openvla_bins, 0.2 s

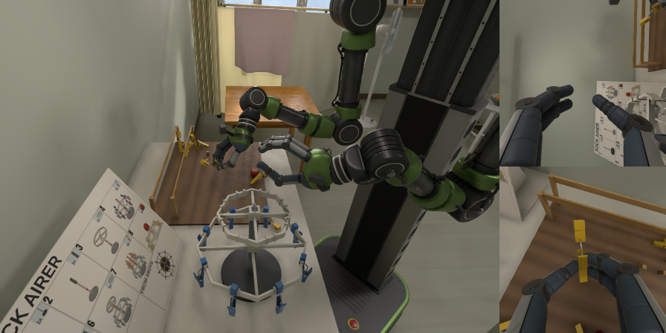R -101 -9 927, -62 70 35, -38 -66 65, 6, tips 0 -12 145, 12 10 146, -12 11 146. L 34 -21 606, -95 -25 20, -11 83 54, 28, tips 0 23 145, 12 -22 147, -12 -22 146. Base. Camera 662, 3 -81 -58

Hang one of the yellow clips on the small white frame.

129 127 123 128 80 133 0 128 128 128 128 128 128 128 128 128 121 120 153 172 128 107 55 128 128 128 128 128 128 128 128 128 128 128 128
